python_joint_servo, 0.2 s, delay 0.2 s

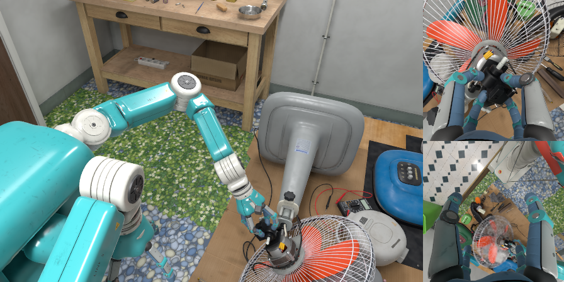R joints 103 24 -50 92 105 -112 5, 350 18 1190, 0 -1 -100, 0 100 -1, 126, tips 0 -73 123, 72 0 123, 0 72 123, -72 0 123. L joints 52 80 -68 111 -126 42 -31, 519 378 904, 59 -14 -80, -6 -99 13, 33, tips 0 25 122, 29 0 121, 0 -22 123, -31 0 122. Torso joints 460. Camera 600 -229 1776, -28 69 -67, 92 38 0
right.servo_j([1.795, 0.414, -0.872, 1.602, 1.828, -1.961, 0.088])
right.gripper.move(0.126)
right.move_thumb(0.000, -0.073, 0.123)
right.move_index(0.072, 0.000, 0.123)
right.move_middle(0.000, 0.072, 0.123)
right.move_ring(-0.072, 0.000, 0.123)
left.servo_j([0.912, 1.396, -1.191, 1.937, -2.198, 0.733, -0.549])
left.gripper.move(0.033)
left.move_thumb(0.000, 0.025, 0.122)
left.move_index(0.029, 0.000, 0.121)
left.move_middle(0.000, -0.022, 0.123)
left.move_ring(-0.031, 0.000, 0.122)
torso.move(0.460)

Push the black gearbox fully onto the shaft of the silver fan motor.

right.servo_j([1.797, 0.410, -0.873, 1.592, 1.826, -1.963, 0.083])
left.servo_j([0.909, 1.358, -1.209, 1.892, -2.190, 0.730, -0.570])
left.gripper.move(0.018)
left.move_thumb(0.000, -0.008, 0.099)
left.move_index(-0.014, 0.000, 0.092)
left.move_middle(0.000, 0.022, 0.085)
left.move_ring(0.014, 0.000, 0.091)
